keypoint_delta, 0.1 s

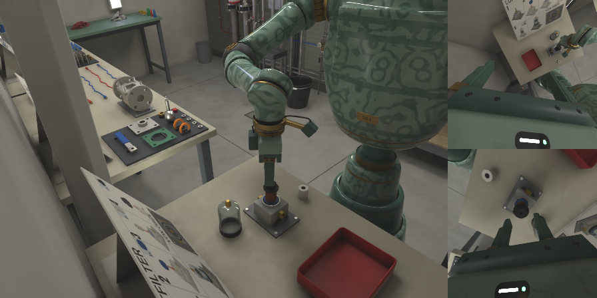R 69 465 570, -1 100 1, -9 1 -100, 46. L 256 30 321, -37 93 -9, 3 10 99, 110. Base. Camera 612, -5 56 83, 100 8 0

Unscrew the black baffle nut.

R505523501517501497485501504 L500500500 B500500500
